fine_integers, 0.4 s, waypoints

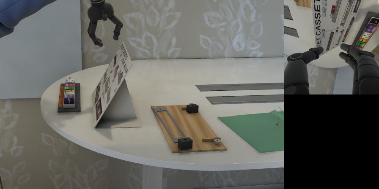R 686 65 1355, 31 22 -92, -94 22 -26, 51, tips 0 -37 176, 15 36 178, -15 37 178. Base. Camera 26 -1664 1728, 41 85 -32, 90 -43 2
68639,6531,135458,-17526,21179,-358,5107,0,-3714,17617,1517,3633,17816,-1517,3654,17800,0,0,0

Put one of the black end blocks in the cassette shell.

77609,-1777,139751,-17839,20816,-1755,5160,0,-3745,17624,1517,3651,17764,-1517,3695,17794,1,-4,3
